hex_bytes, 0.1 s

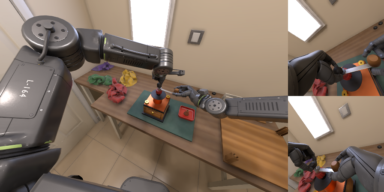R 169 347 387, -85 36 38, 41 0 91, 18, tips 13 18 104, 13 61 105, 5 36 62, -8 34 56, -18 33 50. L 87 329 421, 0 100 0, -7 0 -100, 11, tips 12 -23 104, 12 -56 105, 6 -38 53, -8 -36 47, -18 -35 43. Base. Camera 576, 0 70 71, 100 0 0

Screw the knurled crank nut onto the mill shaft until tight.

800800800800800800C5A8008008008008008008008008008008008008008008007FE80D7FB800800800FFF800800800800800800800800800800800800800800800800800800
